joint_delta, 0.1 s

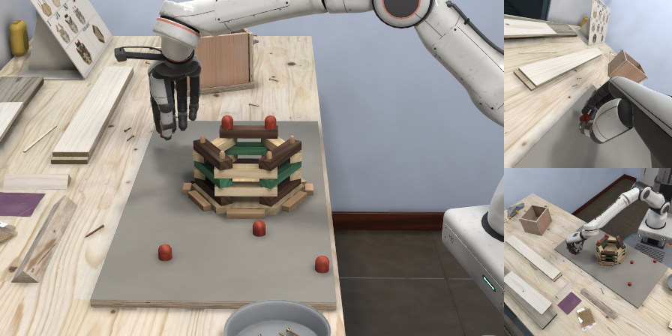R joints 25 40 66 -58 72 60, 688 -413 76, 1 -1 -100, 1 -100 1, 15, tips 21 50 175, 30 87 178, 6 85 177, -18 83 173, -39 86 155. Torso joints 326. Base. Camera 829 1246 736, -18 -89 -42, -98 20 -1

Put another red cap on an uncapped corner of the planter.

R469457529478560513486t501503499i500496499m500501501r500500500l500500500 B500500500
